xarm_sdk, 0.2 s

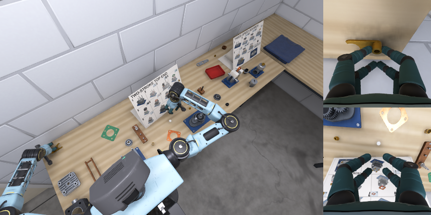R 319 -418 182, 0 0 -100, -8 100 0, 23, tips 19 -20 131, 19 19 131, -19 20 131, -19 -20 131. L 609 366 30, 43 2 -90, -5 100 0, 16, tips 18 15 131, 19 -17 131, -19 -7 127, -19 7 127. Base. Camera 19 -59 1068, 35 -31 -88, -60 -80 4
right.set_servo_cartesian([318.7, -418.2, 181.7, -179.8, 0.0, -175.3])
right.set_gripper_position(175)
right.move_thumb(18.5, -19.8, 130.7)
right.move_index(18.6, 19.4, 130.8)
right.move_middle(-18.6, 20.0, 131.0)
right.move_ring(-18.6, -19.7, 131.3)
left.set_servo_cartesian([608.9, 365.7, 29.8, 179.9, 25.4, -177.3])
left.set_gripper_position(121)
left.move_thumb(18.4, 15.4, 130.8)
left.move_index(18.6, -16.7, 130.7)
left.move_middle(-18.6, -6.8, 127.4)
left.move_ring(-18.6, 6.7, 127.3)
base.move(0.0, 0.0, 0.0)

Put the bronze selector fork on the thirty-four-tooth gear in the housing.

right.set_servo_cartesian([318.6, -418.3, 181.9, -179.8, 0.0, -175.3])
right.set_gripper_position(177)
right.move_thumb(18.5, -20.0, 130.8)
right.move_index(18.6, 19.8, 130.9)
right.move_middle(-18.6, 20.4, 131.1)
right.move_ring(-18.6, -19.6, 130.9)
left.set_servo_cartesian([586.7, 360.4, 29.8, 180.0, 25.3, -177.3])
left.set_gripper_position(9)
left.move_thumb(18.4, 7.4, 128.3)
left.move_index(18.6, -4.8, 125.9)
left.move_middle(-18.6, -5.1, 126.2)
left.move_ring(-18.6, 4.2, 126.5)
base.move(0.0, -0.2, 0.0)
